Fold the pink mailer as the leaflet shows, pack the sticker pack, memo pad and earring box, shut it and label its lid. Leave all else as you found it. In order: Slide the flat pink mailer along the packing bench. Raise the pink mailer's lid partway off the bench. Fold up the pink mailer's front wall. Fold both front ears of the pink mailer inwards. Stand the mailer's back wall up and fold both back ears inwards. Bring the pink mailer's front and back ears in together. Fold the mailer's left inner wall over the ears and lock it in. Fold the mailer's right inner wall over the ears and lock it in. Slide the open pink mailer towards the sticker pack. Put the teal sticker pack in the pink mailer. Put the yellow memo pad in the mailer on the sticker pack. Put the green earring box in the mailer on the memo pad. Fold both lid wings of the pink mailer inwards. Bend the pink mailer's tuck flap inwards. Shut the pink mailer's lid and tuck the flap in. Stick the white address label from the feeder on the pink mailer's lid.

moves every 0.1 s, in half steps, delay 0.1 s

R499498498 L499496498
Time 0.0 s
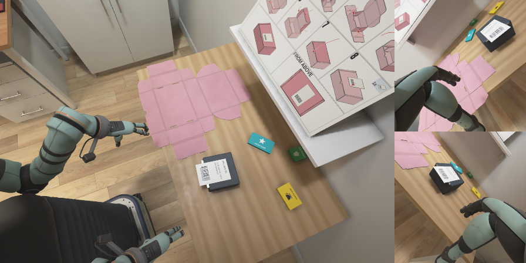C568 R477654229500600500590500544081t513490603i518589604m503590605e410651178 L447649303500600500410500456081t513510603i518411604m503410605e374650269

Re508502494
Re516502483 L497498499
hold
R497496499
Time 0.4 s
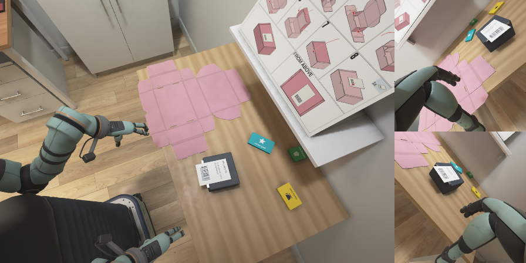C568 R477654229500600500590500544081t513490603i518589604m503590605e412651176 L447649303500600500410500456081t513510603i518411604m503410605e374650269

hold
hold
hold
B501503500
B503509499
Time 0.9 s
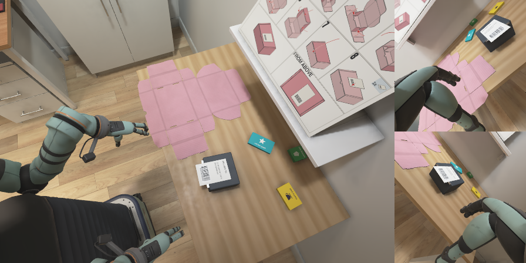C568 R477654229500600500590500544081t513490603i518589604m503590605e412651176 L447649303500600500410500456081t513510603i518411604m503410605e374650269

B505517498
B507525498
B509532497
B511539496
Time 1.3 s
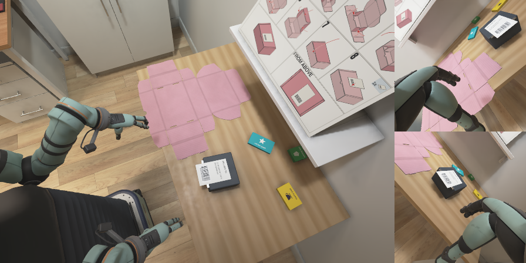C568 R476654237500600500590500544081t513490603i518589604m503590605e411651183 L446649311500600500410500456081t513510603i518411604m503410605e373650277

B513546495
B515551495
B517555495
B518559494
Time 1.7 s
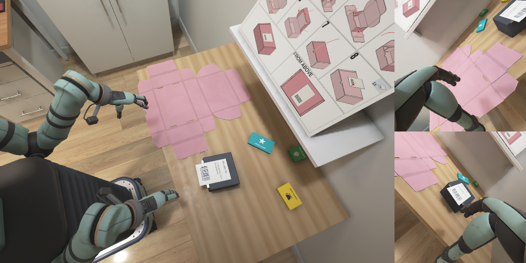C568 R472654257500600500591500542081t513490603i518589604m503590605e407651203 L444649332500600500410500457081t513510603i518411604m503410605e370650297

B518563494
B519565494
B520566494
B519566493
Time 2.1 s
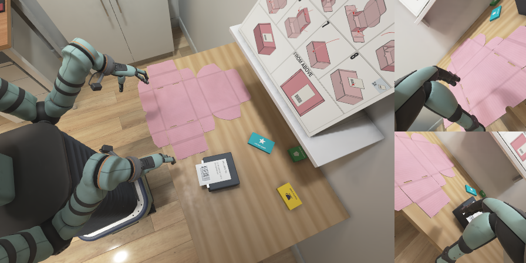C568 R468654284500600500591500541081t513490603i518589604m503590605e402651231 L441649359500600500409500459081t513510603i518411604m503410605e367650325

B519565493
B519562494
B518559495
B516556495
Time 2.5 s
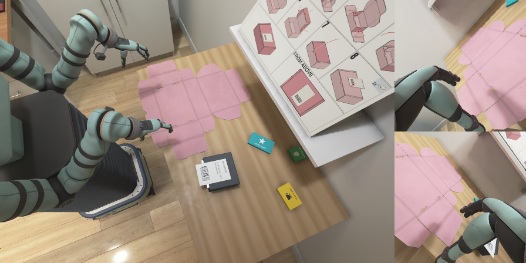C568 R465654312500600500592500539081t513490603i518589604m503590605e397651260 L439649388500600500408500461081t513510603i518411604m503410605e364650355

B515551495
B513545495
B511539496
B510533497
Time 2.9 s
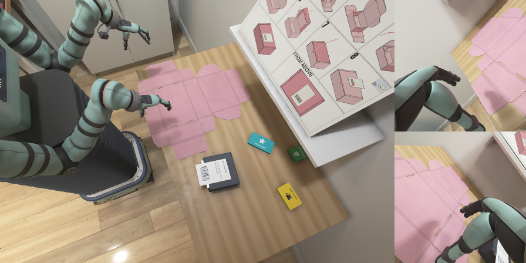C568 R462654333500600500593500537081t513490603i518589604m503590605e394651283 L438650409500600500407500462081t513510603i518411604m503410605e362650378

B508525497
B505518498
B502510499
hold
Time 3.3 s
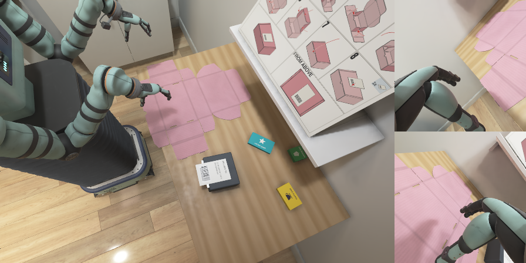C568 R461654343500600500593500537081t513490603i518589604m503590605e392651295 L437650420500600500407500463081t513510603i518411604m503410605e362650391

hold
L500496496
hold
hold
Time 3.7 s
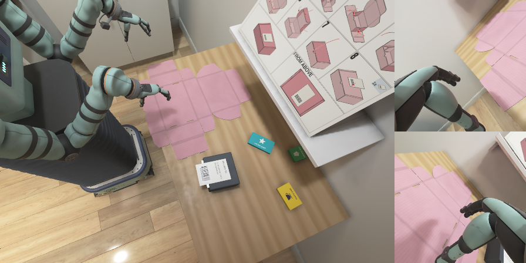C568 R461654342500600500593500537081t513490603i518589604m503590605e392651296 L437649419500600500407500463081t513510603i518411604m503410605e361650391

hold
hold
hold
hold
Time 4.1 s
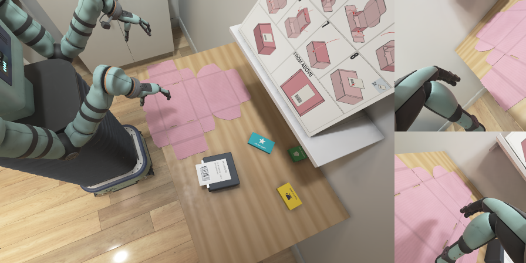C568 R461654343500600500593500537081t513490603i518589604m503590605e392651296 L437649419500600500407500463081t513510603i518411604m503410605e361650392

R499496498 L499496498
Re503510512 Le513510496
Re504518518 Le519516493
R498500501 L498498501
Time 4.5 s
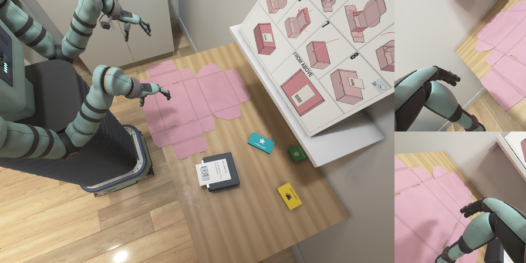C568 R461654343500600500593500537081t513490603i518589604m503590605e392651296 L437650419500600500407500463081t513510603i518411604m503410605e362650391

R498496501
hold
hold
hold
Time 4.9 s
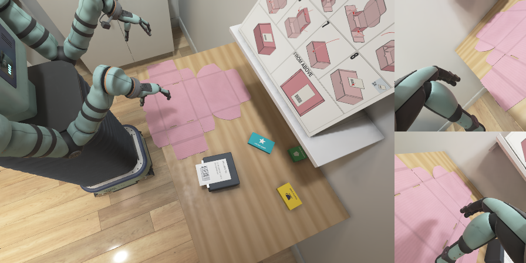C568 R461654343500600500593500537081t513490603i518589604m503590605e392653298 L437649419500600500407500463081t513510603i518411604m503410605e364652391

hold
R538518482498500505500t500504501i500497501m500496500e545506469 L529520495498500505500t500497501i500503501m500504500e507504539
R576538464497500508500t500509501i500491501m500491500e590502433 L557544490497502508500t500491501i500509501m500509500e512500576
R590544457498502510500t500511501i500489501m500488500e601490414 L569554491497502508500t500488501i500511501m500512500e518490589
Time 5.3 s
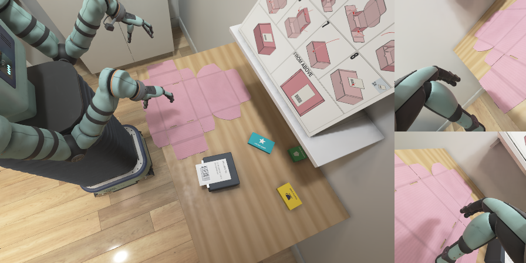C568 R466657340497600499593503537081t513492604i518587605m503588605e397653295 L441653419497600499407497463081t513509604i518412605m503412605e364652394

R588542456496502511500t500513500i500488500m500488500e596474414 L568552489495502509500t500488500i500512500m500512500e524478588
R585542455495502509500t500511500i500490500m500488500e578470436 L565550489495500509500t500489500i500511500m500512500e534468584
R585542455497502508500t500511500i500489500m500488500 L563550492495500509500t500489500i500511500m500512500e542462573
R586542457497502508500t500513500i500489500m500488500 L562552495495502509500t500487500i500511500m500512500e549464543
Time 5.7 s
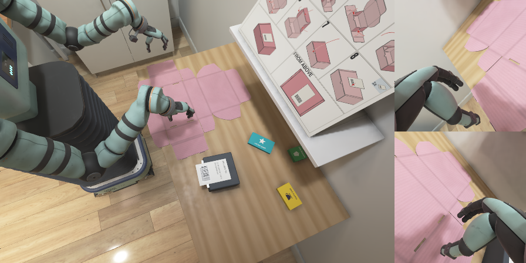C568 R486668331489599496593512535054t513506605i518573606m503573605e417649279 L457665416489599497407489464054t513495605i518428606m504427605e370648413

R586542457497500508500t500507500m500493500 L565552493495502507500t500498500i500501500m500502500e557466513
R586544457498500510500t500509499m500498499 L568552489495502507500t500491499i500505499m500502499e563464501
R580540459497502508500t500499500i500498500m500498500 L562548490496502506500t500499500i500503500m500502500e563456507
R548522475t500501500i500498500m500499500 L536526496497500504500t500496500i500505500m500505500e540468510
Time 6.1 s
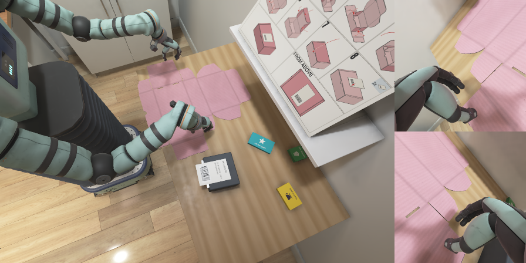C568 R505678321481598493592520534035t513517604i518564606m503564605e430642276 L471678414481598494408480466039t513485604i518435605m504434605e383640418

R512504492500500500500t501511498i500490498m500494499 L509504500t500498500i500503500e514486506
Rt500501500i500498500m500498500 Lt500492499i500505499
Rt500506499i500496499m500498500 L496496500t501481495i500512497m500505498
Rt499496501i500503501 Lt500498500i500501500m500501500
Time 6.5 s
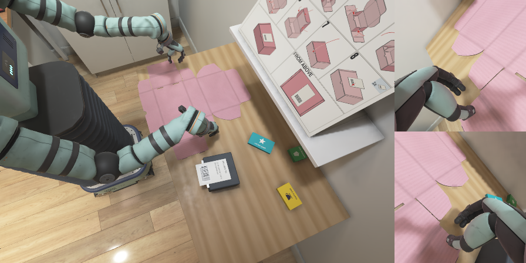C568 R509680319480598493592521534026t513521604i518558605m504561605e434639276 L474680414481598493408479466028t513480604i518440605m504438605e387636419

Lt500505501i500497501
hold
L500496500
R498496501
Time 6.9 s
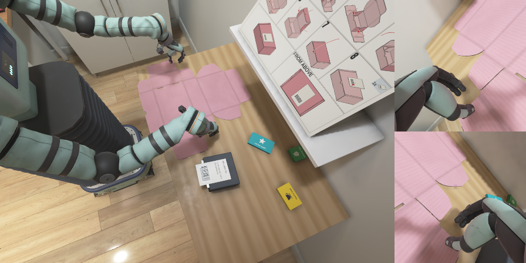C568 R509680319480598493592521534030t512518605i518560606m504560605e434639276 L474680414481598493408479466028t513481604i518440605m504439605e387636419

hold
hold
L497496499
R498494501e503506501 L497494499e503506501
Re504516500 Le504516503
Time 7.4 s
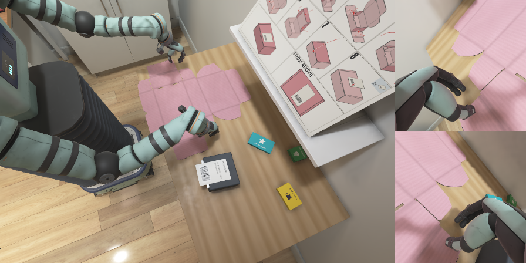C568 R509680319480598493592521534030t512518605i518560606m504560605e434639276 L475679414481598493408479466030t513482604i518440605m504439605e388635419

Re507526501 Le506528504
Re509532500 Le508534503
Re511534499 Le509536505
Re510532502 Le511534504
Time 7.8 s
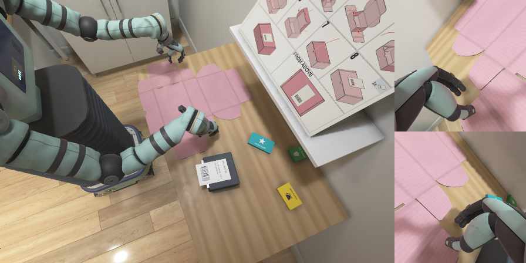C568 R509680320480598493592521534030t512518605i518560606m504560605e435644276 L474680414481598493408479466030t513482604i518440605m504439605e388641420

R497496499e508526503 L498496501e510528502
R497498499e508516503 Le507516501
R498496501e505506502
hold
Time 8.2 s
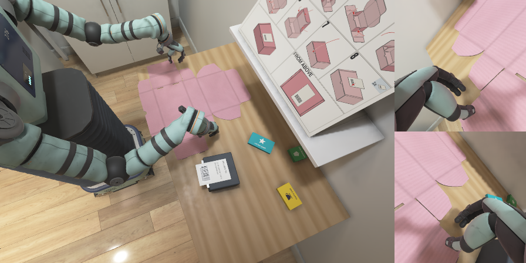C568 R509680319480598493592521534030t512518605i518560606m504560605e436651276 L475680414481598493408479466030t513482604i518440605m504439605e389648420

hold
hold
hold
R496518500 L497518499
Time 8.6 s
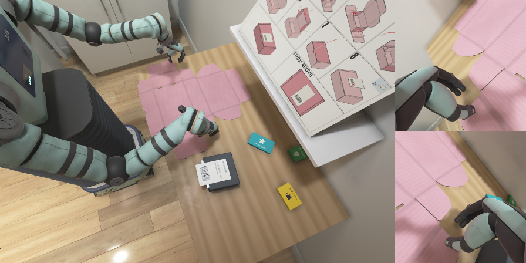C568 R509680319480598493592521534030t512518605i518560606m504560605e437651276 L474679414481598493408479466030t513482604i518440605m504439605e390648420

R494534501 L495536498
R494534501499500498500 L495538498
R493528503 L492530502
R485514516 L485516514
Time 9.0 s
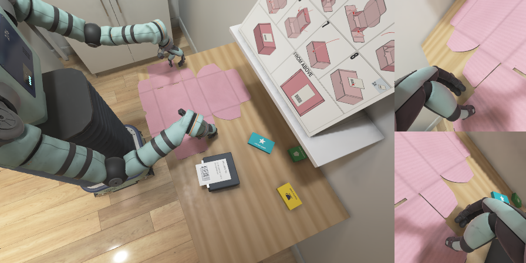C568 R509687320481598493592521534030t512518605i518560606m504560605e435652275 L474687414480598493408479466030t513482604i518440605m504439605e388649420

R477502531500498500500 L475504527
R473502540 L470500534
R472502542i501502500 L471500536501498502500
R471500545i501503500 L471500541i500499500
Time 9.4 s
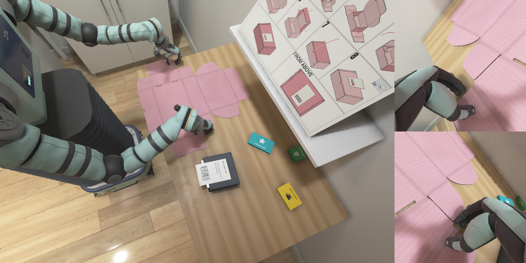C568 R504688326481598493592520534029t512518605i517558605m504560605e433653278 L469688420481598493408480466029t513482604i518440605m504439605e384651423

R472500549 L470500543i500498500
R472500553i501504501 L469500546
R469500555500498500500 L469500550500498500500
R469500559i500504501 L470500552
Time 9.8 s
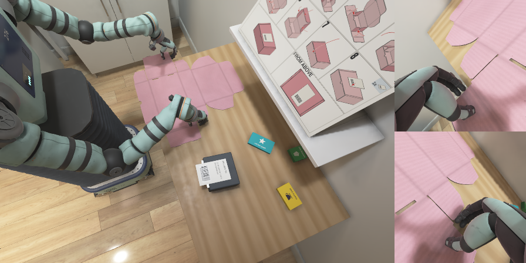C568 R499688337481598493592520535030t512518605i518559605m504560605e431655284 L463688429481598493409480465030t513482604i518439605m504439605e378652427

R469500561501498502500e502496528 L469498555i500500501
R469502559i500504501e512490521 L469496555i500501500
R470502557i501504501e513488518 L471496550
R479502535e511492513 L483496530500498500500
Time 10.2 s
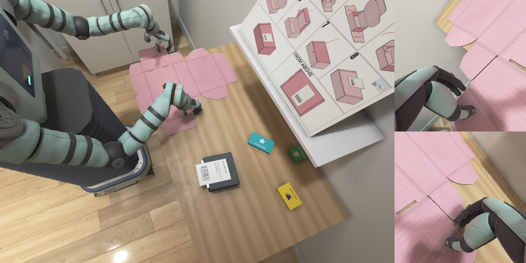C568 R492688350481598493591520535030t512518605i517560605m504560605e431655290 L456688441481598493409480465030t513482604i518439605m504439605e371651433

Ri501505501
R498502501
hold
R497502499498498501500i501505501
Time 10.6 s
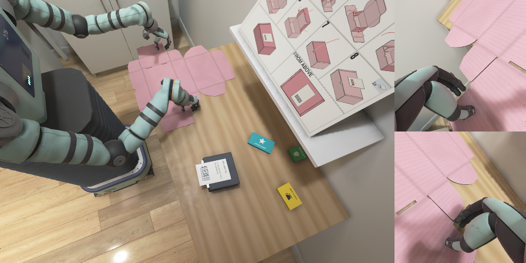C568 R491688353481598493591520536030t512518605i517560605m504560605e432654291 L455688444481598493409480464030t513482604i518440605m504439605e369651435

hold
Ri502505501 L497496499
hold
R498502501501500502500
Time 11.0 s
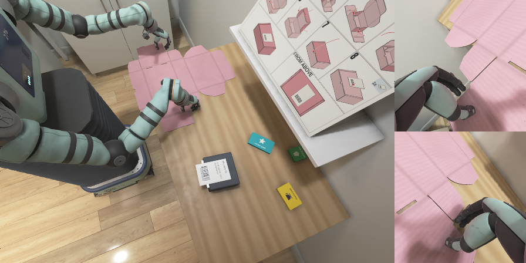C568 R491688353482598492591520536030t512518605i518560605m504560605e432654291 L455688444481598493409480464030t513482604i518440605m504439605e369651435

Ri501506501
hold
R496502500
R493488503499496498500t500495500i501512500m500505500 L506486504497496499500t500505500i500495500m500495500
R489462510497488493500t500490500i501519499m500511500 L520464510490490498500
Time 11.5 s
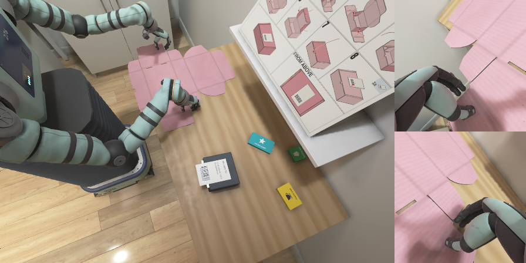C568 R491688353481598493591520536030t512518605i518560606m504560605e432654291 L455688444481598493409480464030t513482604i518440605m504439605e369651435

R479454517495478485500t500485500i500521498m500516501 L528460513481478498500
R459474522493466477500t500484500i499513499m500516500 L527480509473466495500
R448492525492458470500i499504500 L524496504467460491500
R444498527492456469500i499498501 L523500502465458492500
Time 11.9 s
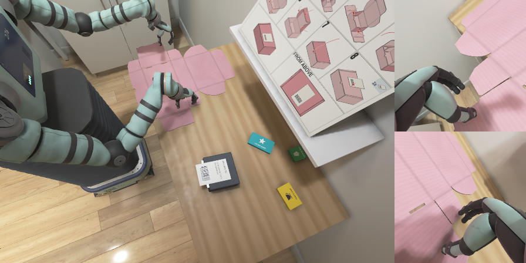C568 R486681357495599487586511550062t512504605i519583605m503575606e431655290 L461683446486596476416476452039t513487604i518435605m503435605e375649435

R444500527492456469500 L526500503465458492500
R446502526492456469500 L526502503465458492500
R446502526492456469500e508496470 L526502503465458492500
R445502524492456469500 L526500503465458492500
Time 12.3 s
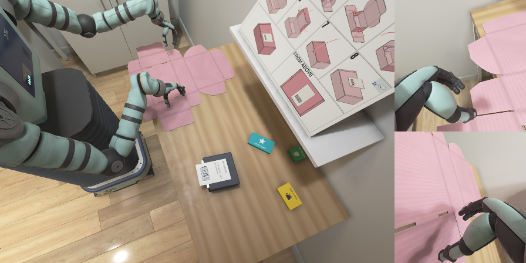C568 R475682363525595483565496576070t512498605i518581606m503580605e428656283 L467683446503586449432464436040t513487604i518435605m503434605e379648432

R447502523492456469500 L525502501465458492500
R447502523492454469500 L524502504465458492500
R447504523492454469500 L526500503466458494500
R447504523492456469500 L526500503466456494500
